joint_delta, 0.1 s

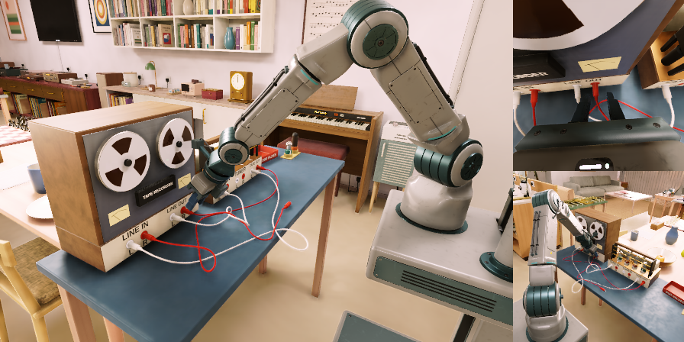R joints -53 42 -29 104 -1 9 36, 622 266 874, 57 0 -83, 0 -100 0, 30. Torso joints 488. Base. Camera 138 806 1264, 45 -81 -38, -87 -49 3

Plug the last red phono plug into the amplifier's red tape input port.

R428487421538524526557500 B500500500
